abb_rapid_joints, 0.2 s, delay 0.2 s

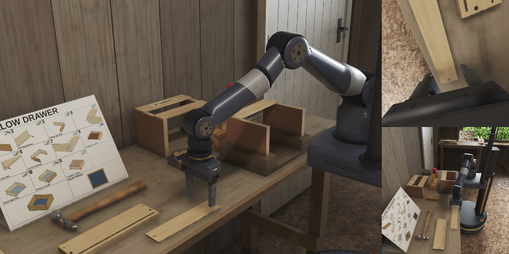R joints -71 67 46 0 67 -15, 262 588 49, 0 0 -100, 100 -8 0, 75. Torso joints 512. Base. Camera -505 1462 714, 63 -69 -36, -75 -66 -3
MoveAbsJ [-71.1,67.3,46.2,-0.2,66.5,-14.6], vmax, fine, tool0;
g_MoveTo 74.9;
Set_torso [512.2];
Set_base [0.0,0.0,0.0];

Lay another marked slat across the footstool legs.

MoveAbsJ [-71.3,70.8,44.6,-0.2,64.7,-13.9], vmax, fine, tool0;
g_MoveTo 70.9;
